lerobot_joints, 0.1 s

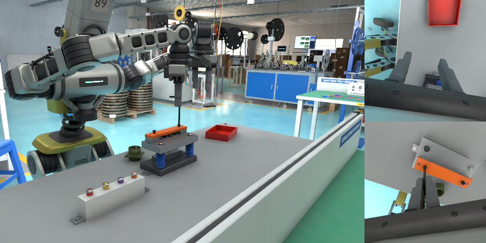R joints 110 -8 -86 57 -74 101 -149, 452 88 993, 0 0 -100, 59 -81 0, 5. L joints 141 63 -116 105 -63 104 -49, 375 310 1022, 0 0 -100, 100 0 0, 50. Torso joints 284. Base. Camera 1033 -564 1143, -63 74 -24, 75 66 2
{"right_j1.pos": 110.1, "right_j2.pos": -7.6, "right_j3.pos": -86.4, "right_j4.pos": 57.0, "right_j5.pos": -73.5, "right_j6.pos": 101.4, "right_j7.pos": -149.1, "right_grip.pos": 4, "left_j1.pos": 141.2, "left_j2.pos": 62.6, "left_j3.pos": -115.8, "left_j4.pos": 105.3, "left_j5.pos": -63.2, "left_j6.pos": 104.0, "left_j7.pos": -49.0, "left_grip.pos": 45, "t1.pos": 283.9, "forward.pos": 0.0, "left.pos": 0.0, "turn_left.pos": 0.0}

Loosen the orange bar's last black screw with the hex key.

{"right_j1.pos": 110.5, "right_j2.pos": -7.8, "right_j3.pos": -86.2, "right_j4.pos": 56.1, "right_j5.pos": -73.4, "right_j6.pos": 101.9, "right_j7.pos": -168.0, "right_grip.pos": 0, "left_j1.pos": 141.2, "left_j2.pos": 62.6, "left_j3.pos": -115.8, "left_j4.pos": 105.4, "left_j5.pos": -63.2, "left_j6.pos": 103.9, "left_j7.pos": -49.0, "left_grip.pos": 45, "t1.pos": 284.9, "forward.pos": 0.1, "left.pos": 0.0, "turn_left.pos": 0.0}
